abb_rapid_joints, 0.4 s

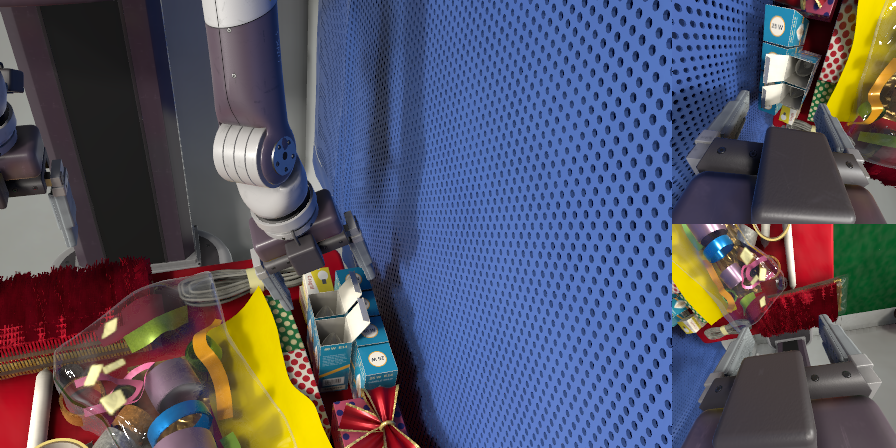R joints -23 31 39 84 0 26 22, 412 -39 261, 0 0 -100, 0 -100 0, 94. L joints 3 44 58 57 -45 29 40, 439 285 156, -1 35 -94, 1 -94 -35, 94. Torso joints 754. Camera 977 154 803, -69 18 -71, 21 98 4
T_ROB_R: MoveAbsJ [-22.6,31.0,39.5,84.2,0.3,25.7,22.3], vmax, fine, tool0;
T_ROB_R: g_MoveTo 94.0;
T_ROB_L: MoveAbsJ [2.7,44.0,57.8,56.9,-45.4,29.1,39.7], vmax, fine, tool0;
T_ROB_L: g_MoveTo 94.0;
Set_torso [754.2];

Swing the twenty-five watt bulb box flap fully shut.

T_ROB_L: MoveAbsJ [4.0,47.0,58.9,54.3,-48.0,27.7,41.3], vmax, fine, tool0;
